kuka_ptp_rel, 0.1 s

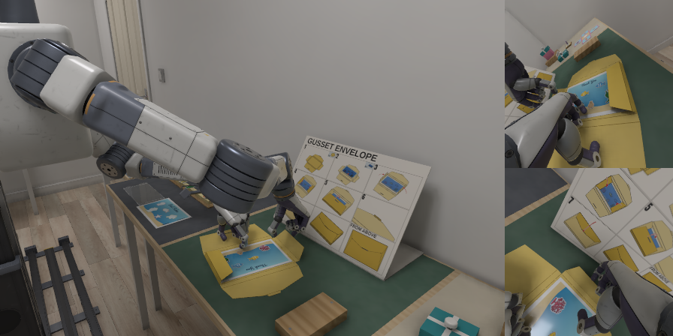R joints 51 46 -75 87 50 -62 47, 548 -251 43, -32 0 -95, 95 0 -32, 39, tips 15 11 114, 15 86 114, 6 44 75, -9 40 66, -21 39 60. L joints 29 3 -59 76 43 -54 -29, 442 -147 6, 1 -4 -100, -21 98 -5, 37, tips 15 -11 113, 15 -83 114, 6 -44 74, -10 -40 66, -21 -39 60. Torso joints 807. Base. Camera -2 -882 547, 54 77 -34, 81 -58 -2

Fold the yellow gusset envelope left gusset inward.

R: PTP_REL {A1 -0.06, A2 0.55, A3 -0.47, A4 1.18, A5 -0.32, A6 -0.03, A7 0.93}
R: GRIP(35.8)
L: PTP_REL {A1 0.02, A2 -0.02, A3 0.00, A4 -0.08, A5 0.04, A6 0.03, A7 -0.04}
L: GRIP(38.4)
